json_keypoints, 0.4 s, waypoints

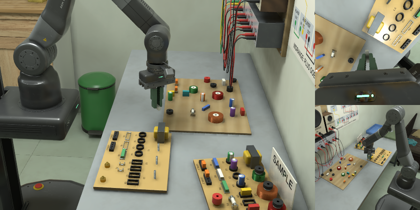R 482 -78 94, 0 1 -100, -84 -55 -1, 9. Base. Camera 565 -1333 735, -6 89 -46, 100 7 1
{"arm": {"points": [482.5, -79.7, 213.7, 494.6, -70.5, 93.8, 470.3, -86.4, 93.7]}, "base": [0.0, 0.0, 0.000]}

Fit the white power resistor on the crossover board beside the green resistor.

{"arm": {"points": [423.0, -176.4, 212.1, 436.4, -174.8, 92.1, 409.7, -178.6, 92.1]}, "base": [-0.1, 0.0, 0.000]}
